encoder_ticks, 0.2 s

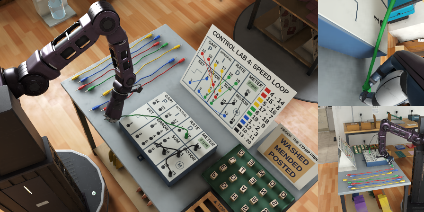R joints -14 122 -90 122 -15 34 -63, -4 -379 20, 26 36 -90, -90 42 -9, 1, tips 13 29 104, 13 48 105, 5 37 57, -8 33 51, -18 33 46. Torso joints 582. Base. Camera -690 -292 1170, 49 -21 -85, -39 -92 1
1894,3439,1027,3431,1873,2439,1326,1,13,29,104,13,48,105,5,37,57,-8,33,51,-18,33,46,582,0,0,2048

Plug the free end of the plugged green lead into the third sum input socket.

1893,3442,1027,3435,1873,2438,1327,0,14,42,99,15,34,100,5,37,54,-8,33,49,-17,33,45,582,0,0,2048
